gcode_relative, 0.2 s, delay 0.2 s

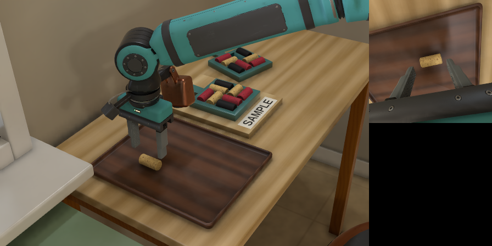R 686 90 63, 0 0 -100, 95 -32 0, 62. Camera 350 905 729, 24 -79 -57, -96 -27 -4

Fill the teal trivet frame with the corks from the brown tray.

G91 G1 X0.1 Y-1.4 Z-0.7
